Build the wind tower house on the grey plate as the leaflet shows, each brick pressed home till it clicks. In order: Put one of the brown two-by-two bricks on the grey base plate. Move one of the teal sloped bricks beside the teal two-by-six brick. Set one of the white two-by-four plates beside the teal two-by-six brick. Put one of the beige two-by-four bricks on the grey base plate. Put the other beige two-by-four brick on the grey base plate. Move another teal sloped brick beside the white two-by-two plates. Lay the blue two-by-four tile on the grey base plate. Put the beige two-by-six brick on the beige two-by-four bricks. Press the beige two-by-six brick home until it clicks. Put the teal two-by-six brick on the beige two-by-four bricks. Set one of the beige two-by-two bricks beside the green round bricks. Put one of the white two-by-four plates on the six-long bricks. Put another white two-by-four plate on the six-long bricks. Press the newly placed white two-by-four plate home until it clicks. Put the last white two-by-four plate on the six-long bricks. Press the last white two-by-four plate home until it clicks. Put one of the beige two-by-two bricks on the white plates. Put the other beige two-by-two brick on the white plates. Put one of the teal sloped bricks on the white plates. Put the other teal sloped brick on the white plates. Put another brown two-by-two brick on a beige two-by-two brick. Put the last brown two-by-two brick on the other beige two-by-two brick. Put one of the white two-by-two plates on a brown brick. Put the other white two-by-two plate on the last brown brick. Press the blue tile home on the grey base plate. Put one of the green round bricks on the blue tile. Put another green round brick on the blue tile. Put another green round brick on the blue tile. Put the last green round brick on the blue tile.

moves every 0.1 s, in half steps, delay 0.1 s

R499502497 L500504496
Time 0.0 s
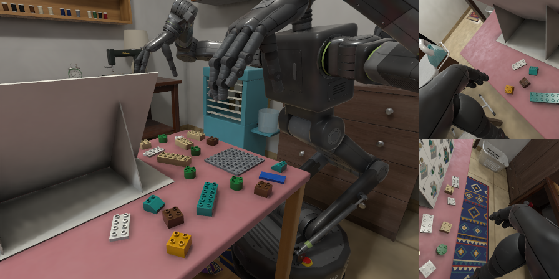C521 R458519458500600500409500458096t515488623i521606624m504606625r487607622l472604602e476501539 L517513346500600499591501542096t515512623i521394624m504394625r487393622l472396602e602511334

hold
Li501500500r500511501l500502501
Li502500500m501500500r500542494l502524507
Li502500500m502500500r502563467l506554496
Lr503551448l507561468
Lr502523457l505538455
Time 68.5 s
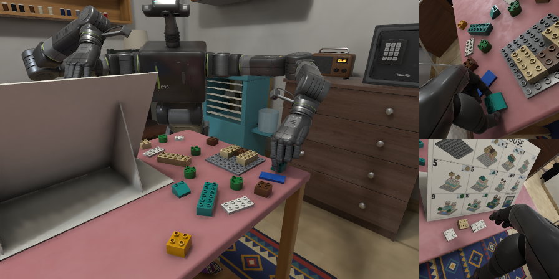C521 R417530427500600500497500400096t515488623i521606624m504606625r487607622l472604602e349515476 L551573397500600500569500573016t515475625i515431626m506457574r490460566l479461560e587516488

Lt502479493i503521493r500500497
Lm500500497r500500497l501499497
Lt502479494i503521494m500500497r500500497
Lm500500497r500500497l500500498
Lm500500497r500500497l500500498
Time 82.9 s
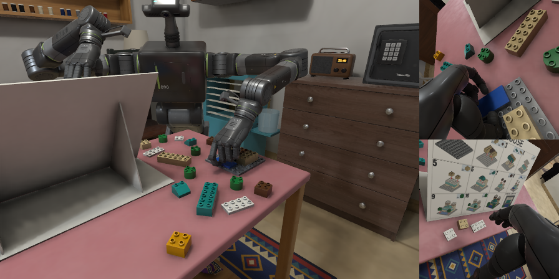C521 R417530427500600500497500400096t515488623i521606624m504606625r487607622l472604602e349515476 L513576401500600501571499571021t517478607i518430608m506455563r490458556l478458551e578513477

Lr500499505
Li499500499m500500506r500501506l501501506
L500498502m500500506l501500504
L500486502r500502503
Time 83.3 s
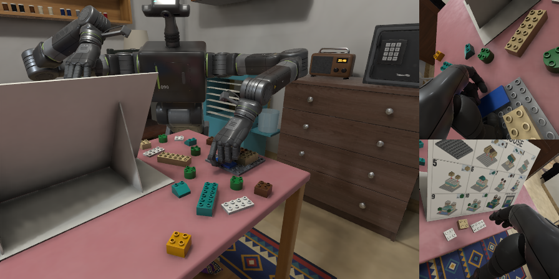C521 R417530427500600500497500400096t515488623i521606624m504606625r487607622l472604602e349515476 L513576401500600501571499571023t516480607i517427608m506456570r490459563l478460556e578513477

L500472502r500500502l500500502
L500464502r500500502
L500460502
L498460502
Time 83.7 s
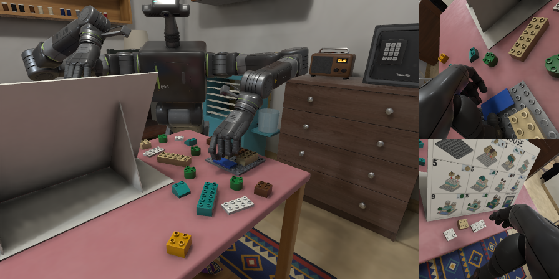C521 R417530427500600500497500400096t515488623i521606624m504606625r487607622l472604602e349515476 L514571401500600500571500571023t516480607i517427607m506456574r490460565l478460558e579511478

L498464502l501501501
L500476500
hold
L500500502
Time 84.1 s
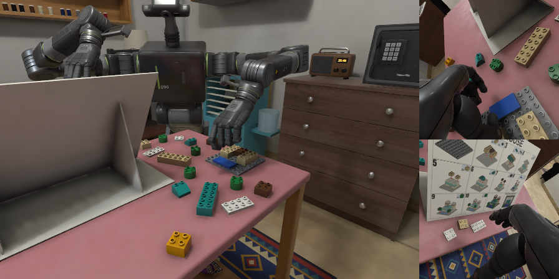C521 R417530427500600500497500400096t515488623i521606624m504606625r487607622l472604602e349515476 L514563401500600500571500571023t516480607i517427607m506456574r490460566l479461559e579509478

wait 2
Li500499502m500500501
Lt501505508i500492511m499499512
Lt503516516i501480517m498486535
Lt501526515i505473513m499463546
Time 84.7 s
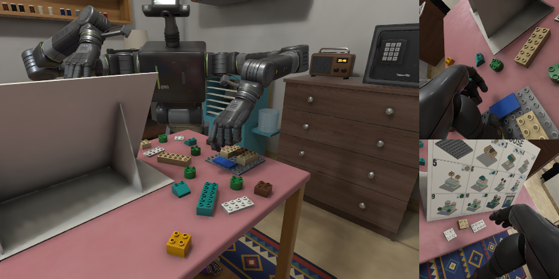C521 R417530427500600500497500400096t515488623i521606624m504606625r487607622l472604602e349515476 L514563401500600500571499571029t517483612i516421616m506457582r490460566l479461559e579509478

Lt499525508i507479505m501443536
Lm502458517
Lt498506499i503496499m501474502
Lt499503499m500488499
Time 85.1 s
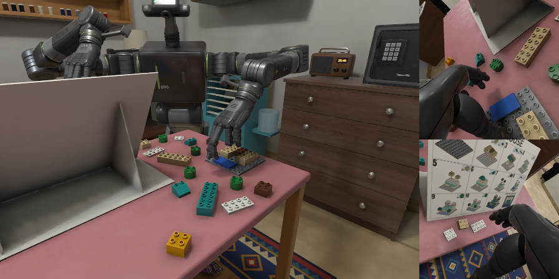C521 R417530427500600500497500400096t515488623i521606624m504606625r487607622l472604602e349515476 L514563401500600500571499571096t516510624i523396625m506403626r490460566l479461559e579509478

hold
Lm500497500
hold
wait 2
L488484506498494500500e494482496
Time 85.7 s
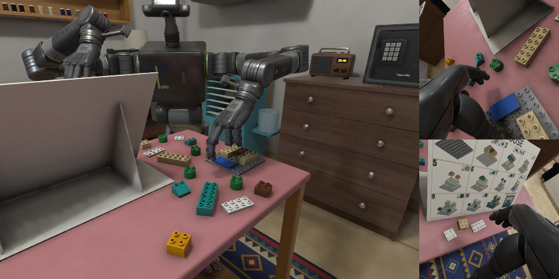C521 R417530427500600500497500400096t515488623i521606624m504606625r487607622l472604602e349515476 L514563401500600500571499571096t516512623i524394624m506394625r490460566l479461559e579509478

L472470513498488500500t499492501i500508501m500503500e492474496
L437474526498478500500t499487501i500513501m500509500e482464488
L407492540500466500500t500484501i500516501m500512500e467462475
L385504549500458500500t500486500i500514500m500512500e447456459
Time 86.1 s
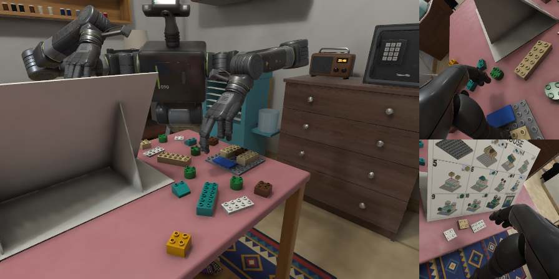C521 R417529427500600500497500400096t515488623i521606624m504606625r487607622l472604602e349515476 L505559404500600500562500578085t515502624i523405625m506400625r490460566l479461559e578505478

L383508547500456500500t500487500i500514500m500512500
L395512529500462502500t500493500i500506500m500512500
L414520508500470502500t500493500i500505500m500512500
L440526487t500498500i500501500m501500500
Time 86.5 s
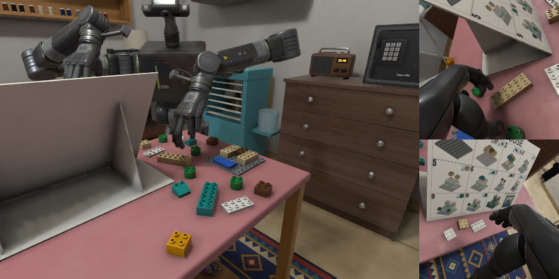C521 R416530427500600500497500400096t515488623i521606624m504606625r487607622l472604602e349515476 L483561411500600500539500592056t515489624i523419625m506415625r490460566l479461559e565498469

L463526477500494500500t500493500i500504500m500499500r500500499l500500499
L484518480t500498500i500502500m500504500r500499500l500500501
Lt500497500i500502500m500505500l500499500
Lt500501500m500501500r500500501l500500501
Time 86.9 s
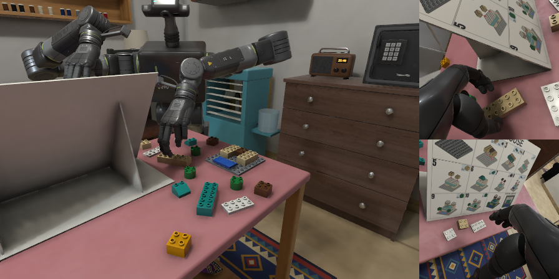C521 R416530427500600500497500400096t515488623i521606624m504606625r487607622l472604602e349515476 L476565407500600500534500594048t515484624i523422625m506419625r490460566l479461560e556500462

Lt500499500m500501500
L500502502t500501500m500502500
L500512502
L502526502e500506498
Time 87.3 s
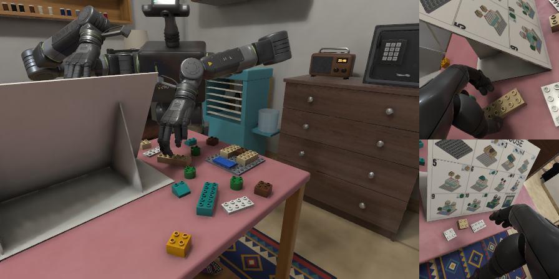C521 R416530427500600500497500400096t515488623i521606624m504606625r487607622l472604602e349515476 L476565407500600500534500594047t515484624i523422625m506421625r490460567l479461560e556500462

L502536502e498510496
L502534502e498512496
L500526502e498510496
hold
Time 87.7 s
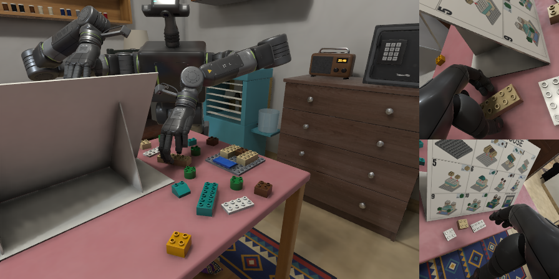C521 R416530427500600500497500400096t515488623i521606624m504606625r487607622l472604602e349515476 L476572407500600500534500594047t515484624i523422625m506422625r490460567l479461560e555502461

hold
hold
Lt500495500i500504500m500505500
hold
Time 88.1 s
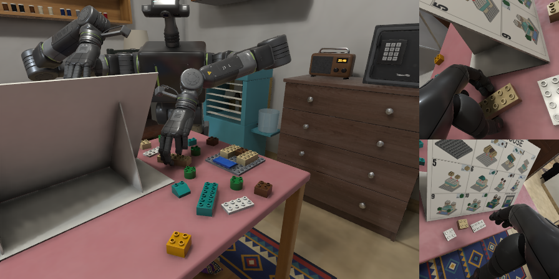C521 R416530427500600500497500400096t515488623i521606624m504606625r487607622l472604602e349515476 L476572407500600500534500594047t515484624i523422625m506422625r490460567l479461560e555503461

Li500504500m500505500
Lt500496500i500504500m500505500
Li500504500m500505500
Lt500496500i500504500m500505500
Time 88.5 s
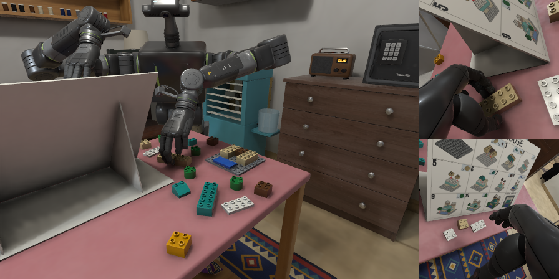C521 R416530427500600500497500400096t515488623i521606624m504606625r487607622l472604602e349515476 L476572407500600500534500594035t515479624i523428625m506430625r490460567l479461560e555503461

Lt500496500i500504500m500505500
Lt500496500i500504500m500505500
Lt500501500i500504500m500500499
Li500501500
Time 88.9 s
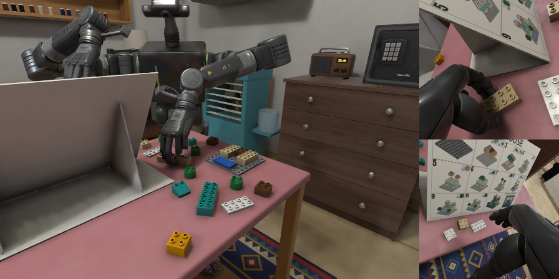C521 R416530427500600500497500400096t515488623i521606624m504606625r487607622l472604602e349515476 L476572407500600500534500594029t515477625i523432625m506433626r490460567l479461560e555503461

Lt501485497i500505499m500507498r500500498l500500498
Lt502471491i499510497m499514495r500500497l501500497
Lt504462485i498516494m499519492r500500497
Li498517494r500500497l501499497
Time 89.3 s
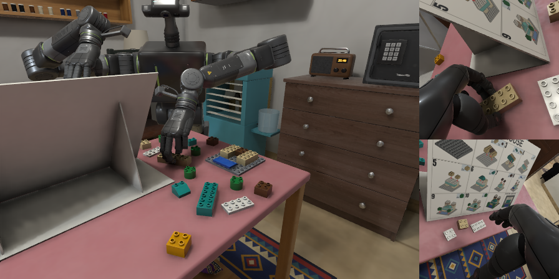C521 R416530427500600500497500400096t515488623i521606624m504606625r487607622l472604602e349515476 L476572407500600500534500594026t515475624i524433625m506434625r490460565l479461558e555503461

Lm499519492r500500497
Lt503465486r500500497l500500498
Lr500500497l500500498
hold
Lr500499497l500499498
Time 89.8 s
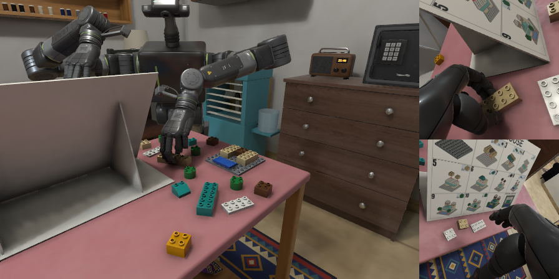C521 R416530427500600500497500400096t515488623i521606624m504606625r487607622l472604602e349515476 L476572407500600500534500594025t515474624i524434625m506434625r490460560l479460554e555503461

L502498502
L506480504
L516460504498504502500r500499498l500499498
L546448509498512502500
